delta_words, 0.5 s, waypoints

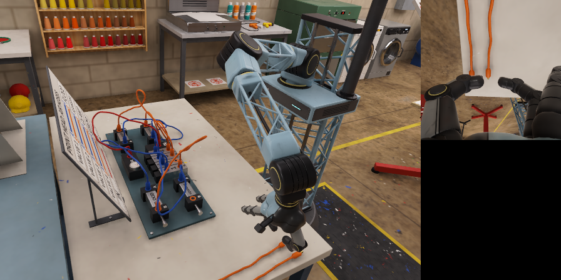R 260 680 574, 14 97 19, -57 -8 82, 27, tips 0 -26 158, 30 123 158, 0 24 160, -30 124 157. Base. Camera 746, 4 54 84, 100 -8 0

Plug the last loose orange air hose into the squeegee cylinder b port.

R right 2 down 21 near 4 tipnear 1 close 1t500500500i500502498m500500500r500500500 B500500500
